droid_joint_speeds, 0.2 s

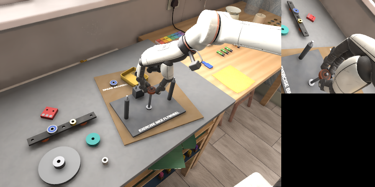R joints -7 -6 112 14 52 -62, 566 141 122, 1 1 -100, 76 64 1, 22, tips 22 43 176, 34 87 178, 8 85 178, -14 60 79, -31 59 72. Torso joints 291. Base. Camera 125 488 641, 59 -40 -70, -50 -86 7

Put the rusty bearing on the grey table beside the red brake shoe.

[-0.03, -0.05, -0.34, -0.29, 0.40, 0.14, 0.95, 0.000, 0.000, 0.000, 0.000, 0.000, 0.000, 0.000, 0.000, 0.000, 0.000, 0.000, 0.000, 0.000, 0.000, 0.000, 0.000, 0.000, 0.000, 0.00]
